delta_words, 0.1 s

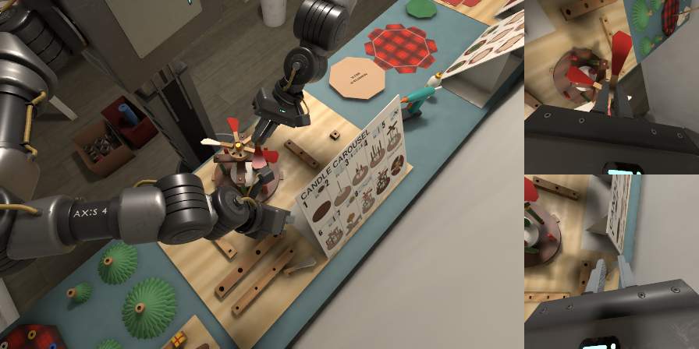R 8 601 165, 52 83 19, 82 -42 -39, 23. L -50 577 366, -53 78 -32, -82 -57 -1, 11. Base. Camera 877, -7 91 41, 100 7 0

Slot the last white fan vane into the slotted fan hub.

R right 8 down 25 near 26 tipaway 3 cw 8 tipleft 4 L left 18 down 3 away 4 tipnear 1 cw 8 tipright 6 close 11 B500500500
